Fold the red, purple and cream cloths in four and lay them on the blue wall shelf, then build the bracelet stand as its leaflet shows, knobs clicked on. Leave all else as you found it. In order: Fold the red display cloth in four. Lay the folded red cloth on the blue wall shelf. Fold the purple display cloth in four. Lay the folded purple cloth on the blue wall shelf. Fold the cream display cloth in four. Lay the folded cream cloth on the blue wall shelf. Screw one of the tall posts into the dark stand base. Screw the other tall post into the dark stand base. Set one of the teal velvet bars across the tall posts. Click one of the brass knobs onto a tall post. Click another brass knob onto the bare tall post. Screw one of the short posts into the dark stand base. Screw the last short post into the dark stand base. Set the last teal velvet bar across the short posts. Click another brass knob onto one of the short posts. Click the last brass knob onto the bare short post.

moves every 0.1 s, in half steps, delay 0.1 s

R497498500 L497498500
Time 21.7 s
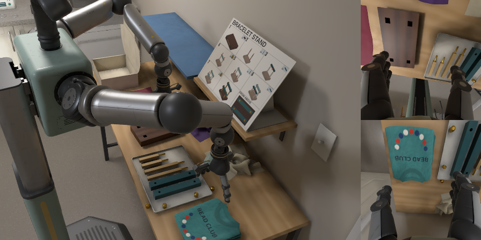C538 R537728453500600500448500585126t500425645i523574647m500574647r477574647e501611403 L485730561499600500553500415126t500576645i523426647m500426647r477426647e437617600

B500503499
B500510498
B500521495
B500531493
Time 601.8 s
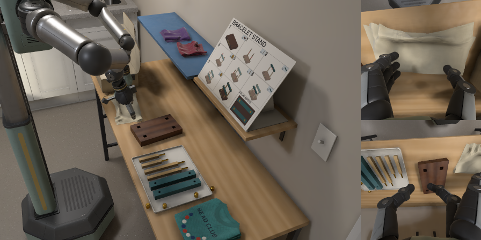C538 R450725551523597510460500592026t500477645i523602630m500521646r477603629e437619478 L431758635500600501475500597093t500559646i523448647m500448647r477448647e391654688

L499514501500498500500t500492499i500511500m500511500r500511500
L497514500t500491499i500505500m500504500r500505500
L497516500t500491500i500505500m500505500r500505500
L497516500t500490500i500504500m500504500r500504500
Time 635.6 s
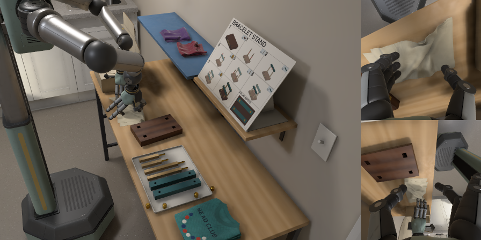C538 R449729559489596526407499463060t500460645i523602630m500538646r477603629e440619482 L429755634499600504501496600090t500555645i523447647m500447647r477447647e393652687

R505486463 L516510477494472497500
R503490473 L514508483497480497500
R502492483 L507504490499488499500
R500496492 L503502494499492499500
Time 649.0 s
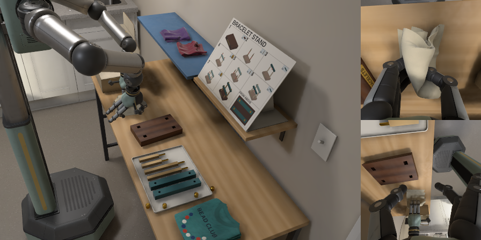C538 R450726551489596525407499463060t500460645i523602630m500538646r477603629e433617475 L433759632500600500472500596000t500506642i523489646m500488647r477489646e392657684

hold
hold
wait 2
L497494500
L497488500
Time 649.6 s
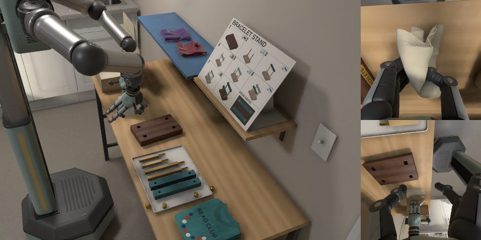C538 R450726551489596525407499463060t500460645i523602630m500538646r477603629e433617475 L433759632500600500472500596000t500506642i523486646m500488647r477486646e392657684

L497478503e509484503
L497470503
L497460500
L497454500e514470508
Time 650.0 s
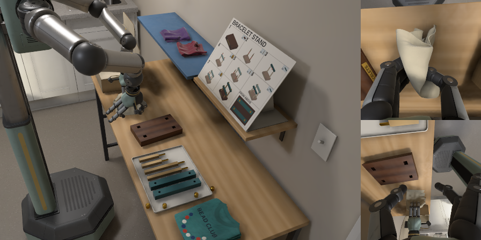C538 R450726551489596525407499463060t500460645i523602630m500538646r477603629e433617475 L433754632500600500472500596000t500506642i523486646m500488647r477486646e393654685

L499448501e520458508
L497448503e522448509
L497448503e521446506
L496450502e519446507
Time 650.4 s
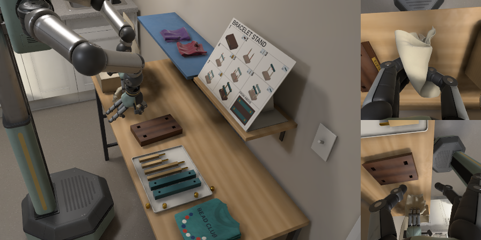C538 R450726551489596525407499463060t500460645i523602630m500538646r477603629e433617475 L433743632500600500472500596000t500506642i523486646m500488647r477486646e396646688

L497450500e519444504
L497448500e517444502
L497448500e516442501
L497450500e514442500
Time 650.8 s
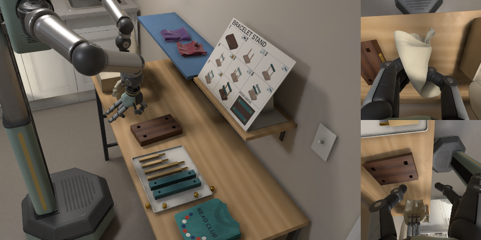C538 R450726551489596525407499463060t500460645i523602630m500538646r477603629e433617475 L433733631500600500472500596000t500506642i523486646m500488647r477486646e399634689

L497450500e510444501
L496450502e506452503
L497456503e506456500
L497466503e506458497
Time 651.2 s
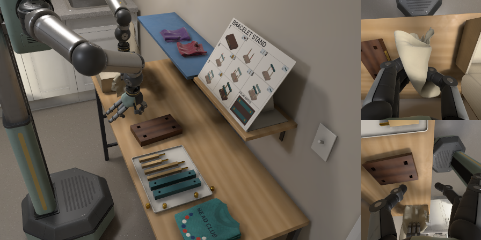C538 R450726551489596525407499463060t500460645i523602630m500538646r477603629e433617475 L433722631500600500471500596000t500506642i523486646m500488647r477486646e401622690

L497476500e505472494
L497486500e505488494
hold
hold
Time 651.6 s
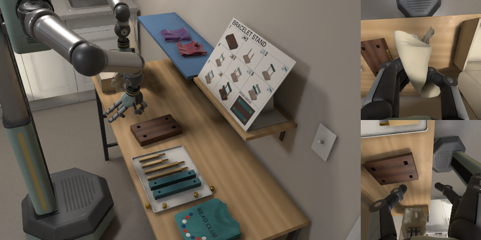C538 R450726551489596525407499463060t500460645i523602630m500538646r477603629e433617474 L433718632500600500471500596000t500506642i523486646m500488647r477486646e402615690

hold
hold
hold
L496498502
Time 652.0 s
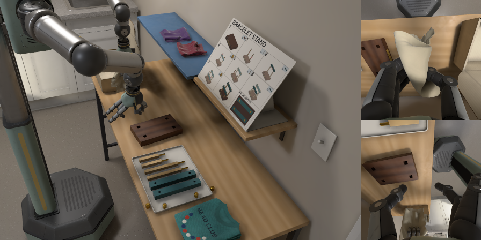C538 R450726551489596525407499463060t500460645i523602630m500538646r477603629e433617474 L433718632500600500471500596000t500506642i523486646m500488647r477486646e402615690

hold
hold
L496500502501500499500
hold
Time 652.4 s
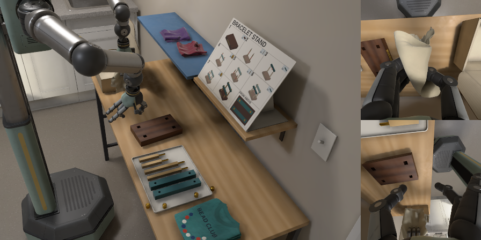C538 R450726551489596525407499463060t500460645i523602630m500538646r477603629e433617474 L433718632500600500471500596000t500506642i523486646m500488647r477486646e402615690

L497498500
hold
hold
hold
hold
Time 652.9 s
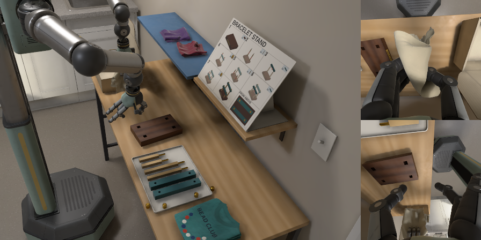C538 R450726551489596525407499463060t500460645i523602630m500538646r477603629e433617474 L433718632500600500471500596000t500506642i523486646m500488647r477486646e402615690

hold
hold
hold
hold
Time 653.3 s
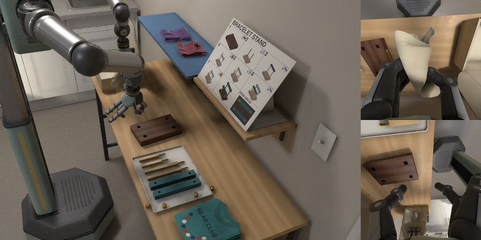C538 R450726551489596525407499463060t500460645i523602630m500538646r477603629e433617474 L433718632500600500471500596000t500506642i523486646m500488647r477486646e402615690

hold
hold
hold
hold
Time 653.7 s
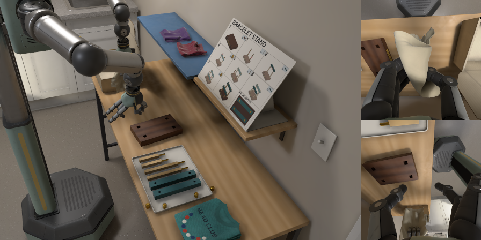C538 R450726551489596525407499463060t500460645i523602630m500538646r477603629e433617474 L433718632500600500471500596000t500506642i523486646m500488647r477486646e402615690

hold
hold
B500498500
B502493500
B504486500
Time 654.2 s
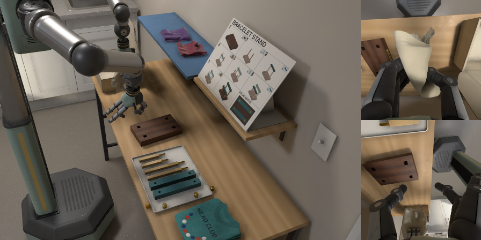C538 R451725551489596525407499463060t500460645i523602630m500538646r477603629e433617474 L433718631500600500471500596000t500506642i523486646m500488647r477486646e402615689

B506477500
B507468500
B509461500
B511455500
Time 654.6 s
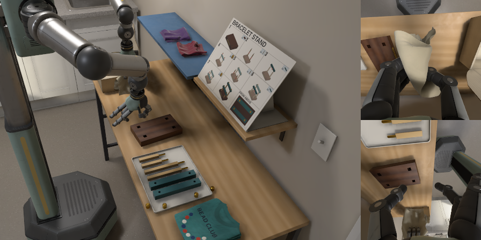C538 R457725542489596525407499463060t500460645i523602630m500538646r477603629e439617467 L440718623500600500471500596000t500506642i523486646m500488647r477486646e408615682

B512450500
B513446500
B514443500
B514440500
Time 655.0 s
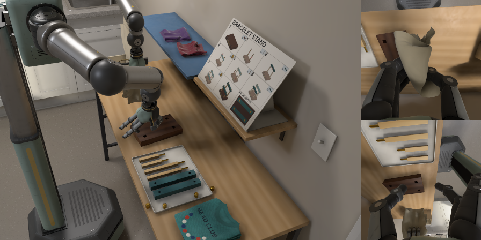C538 R471726523489596525407499463060t500460645i523602630m500538646r477603629e452617449 L454718604500600500471500596000t500506642i523486646m500488647r477486646e421615664

B514440500
B514440500
B515440500
B514443500
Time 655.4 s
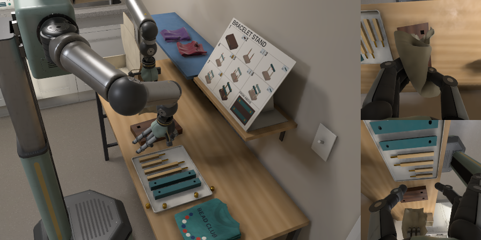C538 R488726501489596525407499463060t500460645i523602630m500538646r477603629e468617428 L470718582500600500471500596000t500506642i523486646m500488647r477486646e437615643

B513447500
B512451500
B511456500
B509462500
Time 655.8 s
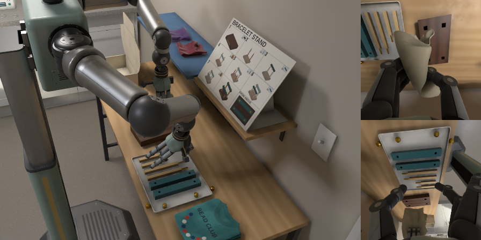C538 R502726483489596526407499463060t500460645i523602630m500538646r477603629e483617408 L485718563500600500471500596000t500506642i523486646m500488647r477486646e452615624

B507469500
B505477500
B504485500
B502493500
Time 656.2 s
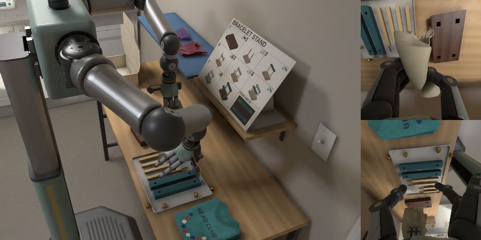C538 R510726472489596526407499463060t500460645i523602630m500538646r477603629e492617397 L492718553500600501471500596000t500506642i523486646m500488647r477486646e460615612

hold
hold
hold
hold
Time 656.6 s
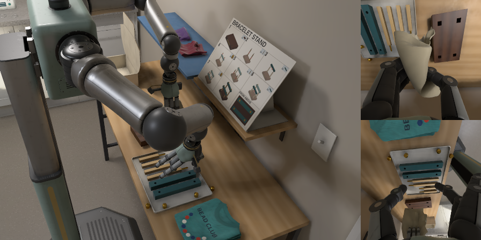C538 R510725473489596525407499463060t500460645i523602630m500538646r477603629e493617396 L493718553500600500471500596000t500506642i523486646m500488647r477486646e461615611

hold
hold
hold
R496496504 L496498504
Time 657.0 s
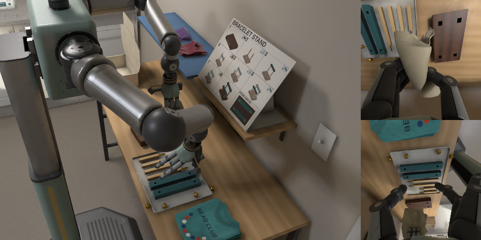C538 R510726472489596526407499463060t500460645i523602630m500538646r477603629e493617395 L493718552500600500471500596000t500506642i523486646m500488647r477486646e462615610

hold
hold
hold
hold
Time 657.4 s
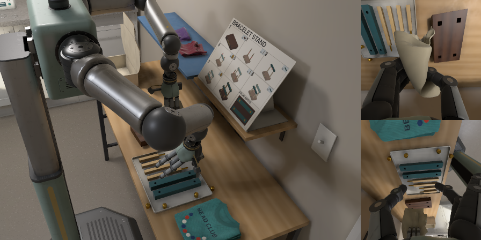C538 R510725472489596525407499463060t500460645i523602630m500538646r477603629e493617395 L493718553500600500471500596000t500506642i523486646m500488647r477486646e462615611

hold
hold
hold
L496494504500502500500
L495490506500506500500
